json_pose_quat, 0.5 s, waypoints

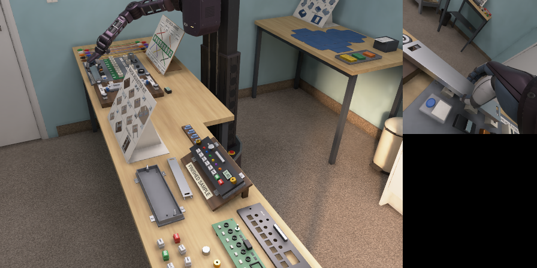R 561 -396 822, 2 3 -100, 97 -25 1, 31, tips 13 18 104, 19 61 105, 6 61 105, -8 34 48, -17 32 46. Base. Camera 1293 1612 1707, -51 -66 -55, -79 61 0
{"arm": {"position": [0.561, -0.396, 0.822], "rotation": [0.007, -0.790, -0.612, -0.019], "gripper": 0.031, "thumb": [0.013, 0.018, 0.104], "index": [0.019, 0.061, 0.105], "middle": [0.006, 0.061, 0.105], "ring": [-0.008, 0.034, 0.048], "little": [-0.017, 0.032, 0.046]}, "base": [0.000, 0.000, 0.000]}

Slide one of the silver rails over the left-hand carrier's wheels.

{"arm": {"position": [0.564, -0.385, 0.823], "rotation": [0.007, -0.790, -0.613, -0.019], "gripper": 0.016, "thumb": [0.018, 0.058, 0.084], "index": [0.017, 0.038, 0.097], "middle": [0.004, 0.039, 0.096]}}
